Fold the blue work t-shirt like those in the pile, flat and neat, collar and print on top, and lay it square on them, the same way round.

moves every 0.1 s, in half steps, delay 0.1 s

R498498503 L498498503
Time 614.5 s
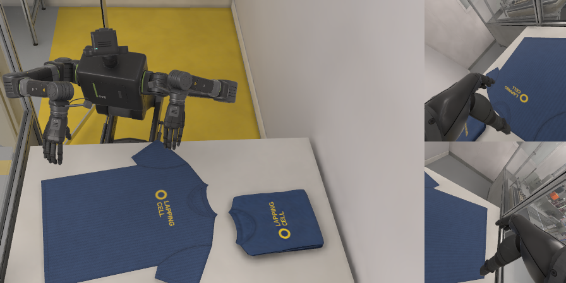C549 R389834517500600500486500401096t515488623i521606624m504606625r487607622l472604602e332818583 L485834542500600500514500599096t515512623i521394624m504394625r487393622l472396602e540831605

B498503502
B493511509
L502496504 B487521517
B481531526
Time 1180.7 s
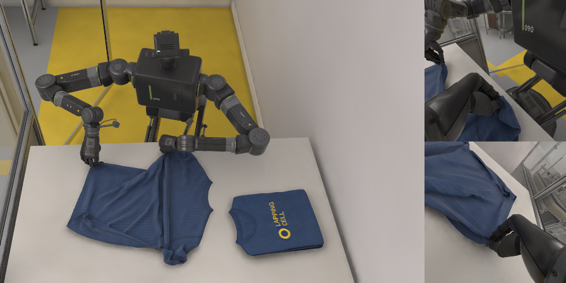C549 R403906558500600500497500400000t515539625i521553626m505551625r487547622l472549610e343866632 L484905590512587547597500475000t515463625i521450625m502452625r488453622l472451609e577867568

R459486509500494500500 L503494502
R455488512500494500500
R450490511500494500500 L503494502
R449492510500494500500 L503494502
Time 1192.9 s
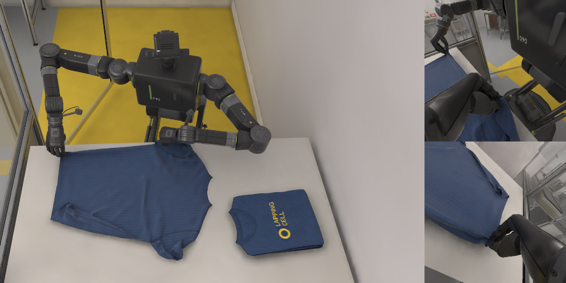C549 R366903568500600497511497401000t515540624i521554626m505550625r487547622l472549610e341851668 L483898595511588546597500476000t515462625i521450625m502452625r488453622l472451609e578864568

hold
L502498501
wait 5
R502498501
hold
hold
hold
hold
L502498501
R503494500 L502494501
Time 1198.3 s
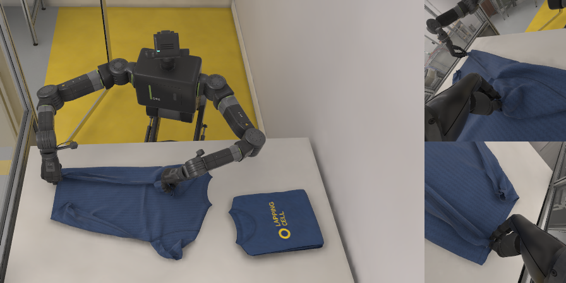C549 R368905536495592539510539409000t515540624i521554626m505550625r487547622l472549610e349865614 L488901528499600497594500465000t515462625i521450626m502452625r488453622l472451609e571864564

hold
hold
hold
hold
R502498501 L499498502
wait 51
R501498498501500498500 L501498498
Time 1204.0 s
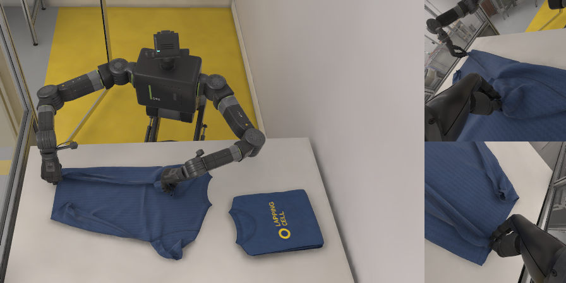C549 R368905536495592539510539409000t515540624i521554626m505550625r487547622l472549610e349865614 L488901528499600497594500465000t515462625i521450626m502452625r488453622l472451609e571864563

R501498496 L502500494
R503498492503500500500 L502502487499502502500
R501500491 L500506483
R503502490504500501500 L501508481
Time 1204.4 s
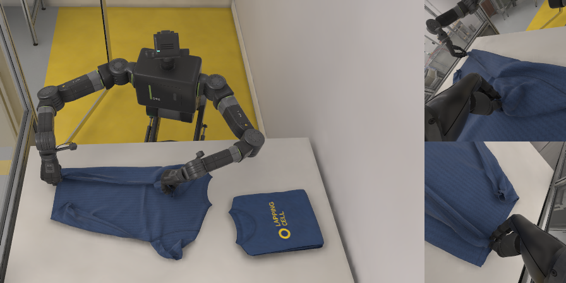C549 R369905535496591540510541409000t515540624i521554626m505550625r487547622l472549610e350865613 L488901526499600497593500464000t515462625i521450626m502452625r488453622l472451609e570864563

R503504490 L500510483497500500500
R504504491504500501500 L500512483
R503506492504500501500 L499516484496500502500
R503506492504500501500 L501516486496500502500
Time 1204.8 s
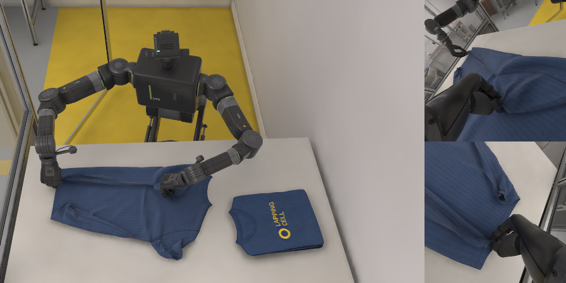C549 R369906533496590543510543410000t515540624i521554626m505550625r487547622l472549610e352865609 L488904522498600496593500464000t515462625i521450626m502452625r488453622l472451609e568865562

R502506494 L500514490496500502500
R502504497502500501500 L502510494
R500504500502500501500 L501506498497500500500
L500502500
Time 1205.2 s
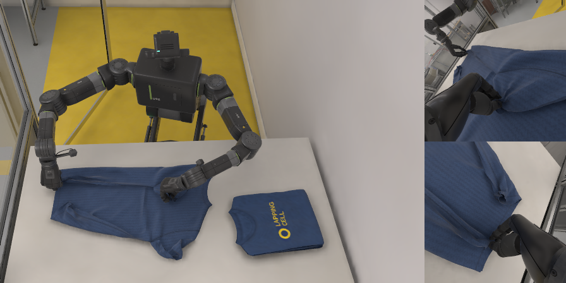C549 R369908532496589545510545411000t515540624i521554626m505550625r487547622l472549610e354866607 L488907520497600494593500464000t515462625i521450626m502452625r488453622l472451609e567867562

hold
L502498501
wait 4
R502496501t504531484i498480491m500493496r500501500l500501500 L502500501t504465483i498519491m503507496r500498500l500499500
Rt502515493i499492496m499502499r500507500l499506500 L503502500501498498500t502482492i499504498m502497499r499489501l498490502
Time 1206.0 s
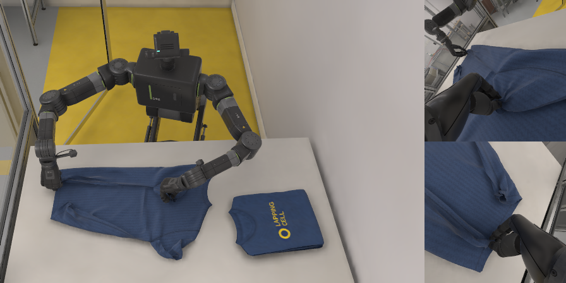C549 R369908532495589545510545411000t516540624i521554626m505550625r487547622l472549610e354866607 L487907520497600493593500464000t515462625i521450626m502452625r488453622l472451609e567867562

Rt500492499i499510499m500511500r499517501l497519501 L501504498503498500500t501508498i500483501m499477502r499476501l498478501
R502496501t499480501i499517500m500516501r499523500l500522500 L500504500t500522499i500474500m500475500r499476500l500477500
R502494501t500477501i500517499m500520500r501517500l501514500 L500504500t500526500i500478499r501484499
R502494501t500486501m500513501r501510499l501507499 L502502501501500498500t500516501i500487499m501490499r501491499l501491499
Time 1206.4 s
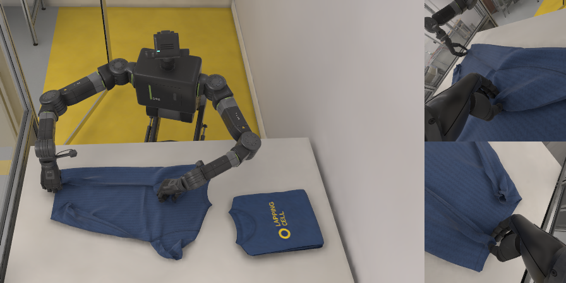C549 R369908531495589545510545411021t515529624i521566626m504563625r486567622l471569610e354866607 L487909519498600495594500465030t515474624i521430626m503429626r487429623l471428610e567868562

R502494501t500496500m500506500l501504499 Lt500505500i500496499l501494499e498494496
Ri500501500 Lm500498500
R502496501 Lt500499500
R502494501t500501500
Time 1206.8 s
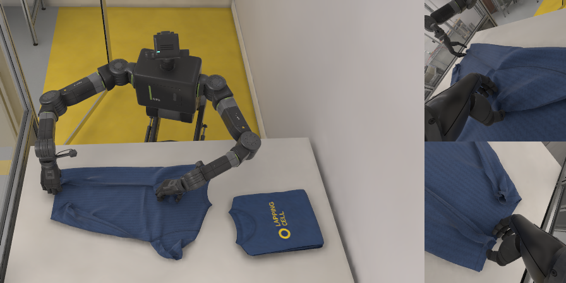C549 R369907531495589545510545411037t515521624i521573625m504573625r487573622l472574609e354866606 L488909519498600495594500465046t515484624i521423625m504423625r487423622l472421609e567867561

R502494501
hold
R502496501
R502496501
hold
R502494501
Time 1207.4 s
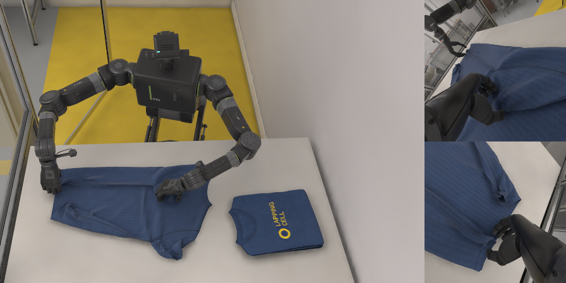C549 R369907531495589545510545411036t515521624i521573625m504573625r487573622l472574609e354866606 L488909519498600495594500465045t515483624i521423625m504423625r487423622l473421609e567867561

hold
R502496501
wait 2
R502496501 L502492501
R502494501 L502486501
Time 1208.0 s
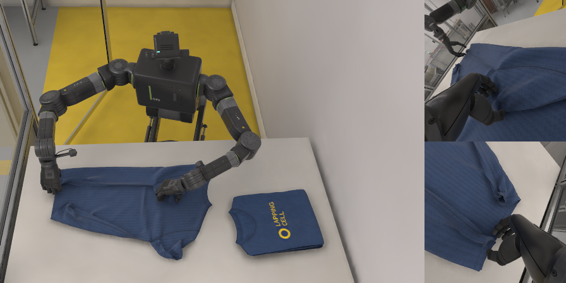C549 R369906531495589545510545411036t515521624i521573625m504573625r487573622l472574609e354865606 L488909519498600495594500465045t515483624i521423625m504423625r487423622l473421609e567867561

R502490501 L502480501
R500488503 L502476501
R502484501 L502472501499498502500
R502484501499502502500 L502470501
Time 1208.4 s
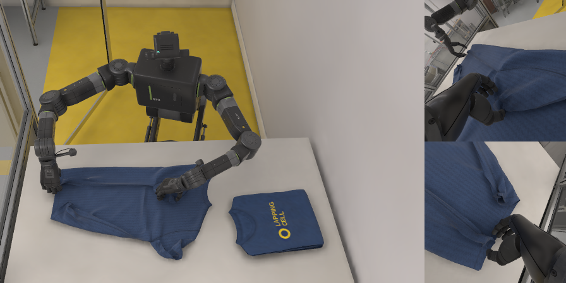C549 R369905531495589545510545411036t515521624i521573625m504573625r487573622l472574609e354865606 L488906519498600495594500465045t515483624i521423625m504423625r487423622l473421609e567866561

R502482501497502500500 L503468500502494501500
R502480501 L504468495502488501500
R502478501 L504466488500480500500
R502478501497500500500 L506466482499476502500
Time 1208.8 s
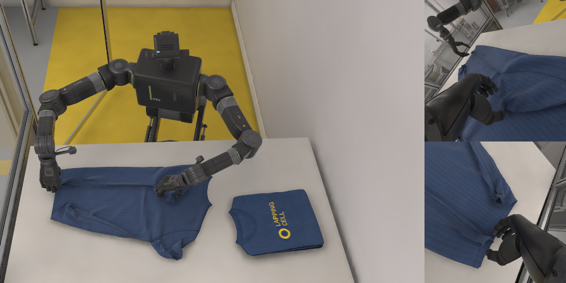C549 R369902531496590544509544411036t515521624i521573625m504573625r487573622l472574609e354864606 L488900519498600495595501469045t515483624i521423625m504423625r487423622l473421609e567864561

R501480498 L510464473500470503500
R501482498496500499500 L514464463500468503500e506478502
R501482498493500500500 L514466456500466503500
R503484500488500499500 L514470453499468502500
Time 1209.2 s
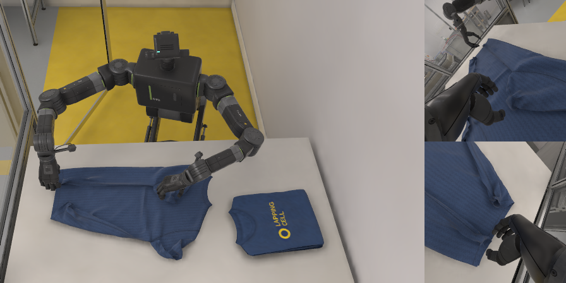C549 R369899530496590542509543410036t515521624i521573625m504573625r487573622l472574609e354863606 L489893513498600495599502488045t515483624i521423625m504423625r488423622l473421609e569860562

R502486497486500499500 L514476451499468502500
R502488497486500499500 L514482451499468502500
R503486492486500499500 L512488452500466503500
R506486492487500498500 L512492457499466504500
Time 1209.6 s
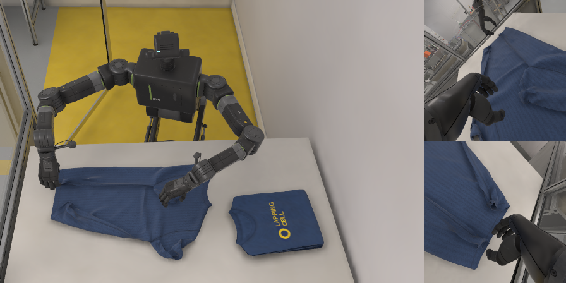C549 R369896529496594534509535407036t515521624i521573625m504573625r487573622l472574609e352863609 L492889503497600495599503510045t515483624i521423625m504423625r488423622l473421609e568857561

R505486489487500498500 L512496457499466504500
R507488487485500497500 L512498457498466506500
R508488486484500498500 L512498457498464506500e498492499
R508490486486500499500 L511500458498464506500
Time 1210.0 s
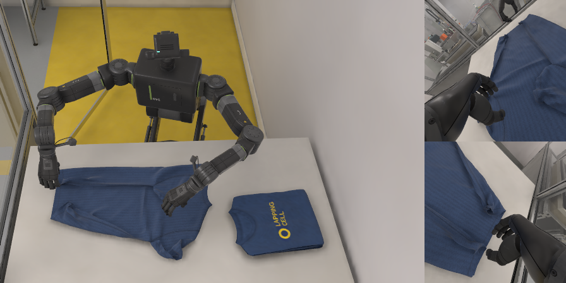C549 R370894526497597525510525404036t515521624i521573625m504573625r487573622l472574609e351863610 L494888494496600494594506534045t515483624i521423625m504423625r488423622l473421609e568857561

R507490483486500499500 L512498457498464506500
R506492482486500499500 L512498457499464504500
R507492480487500498500 L511498458499466504500
R508492481487500498500 L509500460499468504500
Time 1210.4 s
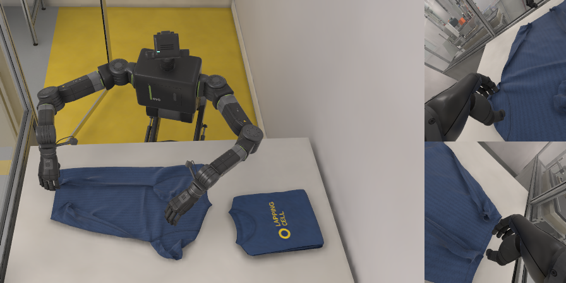C549 R372893522498599515510515402036t515521624i521573625m504573625r487573622l472574609e351864611 L496888485494600492582509556045t515483624i521423625m504423625r488423622l473421609e567855561

R508494481487500498500 L508502461498470503500
R507494483488500499500 L507500466498472503500
R508496486490500500500 L507500470498476503500
R507496487491500499500e501498498 L506500475498480503500
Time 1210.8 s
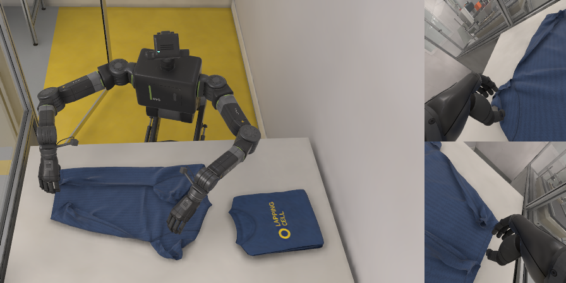C549 R373892518499600507510507401036t515521624i521573625m504573625r487573622l472574609e351865611 L497889476493599491568512572045t515483624i521423625m504423625r488423622l473421609e564855559

R505498489493500500500 L505500479498482503500
R504496491493500500500 L506498482499486502500
R505498494 L505500486500488503500
R504498495 L503500490500492503500
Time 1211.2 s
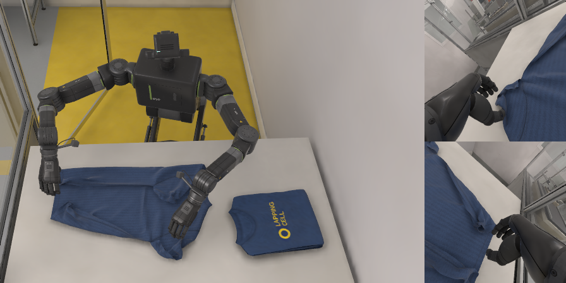C549 R374892515499600502510502401036t515521624i521573625m504573625r487573622l472574609e351865611 L498889471492599489559514580045t515483624i521423625m504423625r488423622l473421609e562854559

hold
L500498500498498499500
L500496503
hold
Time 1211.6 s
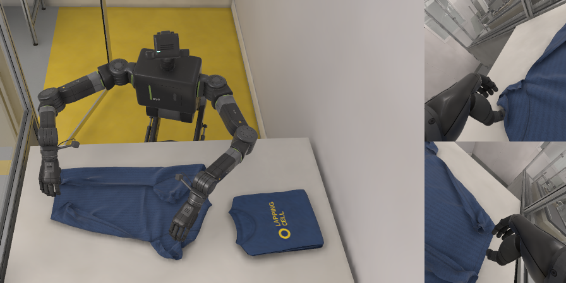C549 R374892514500600501510501401036t515521624i521573625m504573625r487573622l472574609e351865610 L498890470492599489555514582045t515483624i521423625m504423625r488423622l473421609e561854558

hold
R504498501t500498500i500502500m500502500r500502500l500502500 L504500498500498500500t500495500i500504500m500505500r500505500l500505500
R507500497498500499500 L503502492500494500500
R510502493l500502500 L502506487500490500500t500495500i500504500m500505500l500504500
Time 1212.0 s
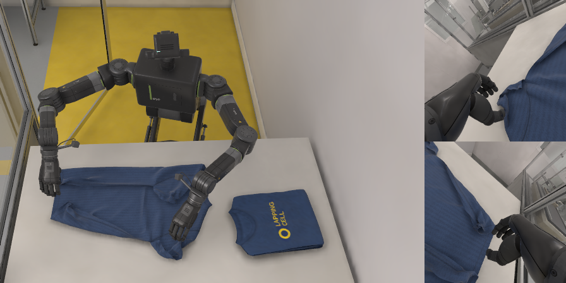C549 R374892514500600501510501400037t515521624i521573625m504573625r487574622l472575609e351865610 L499889469492599488555514582043t515482624i521424625m504424625r488424622l473422609e561854558

R513504489 L503510482500488500500i500501500m500501500
R515504489499498502500 L505512476500486500500t500490498i500505499m500503499
R518504488 L504514474500484500500t500499500i500500501m500501500
R519506487 L506514472500482500500t500494499i500503500m500502500e470496491
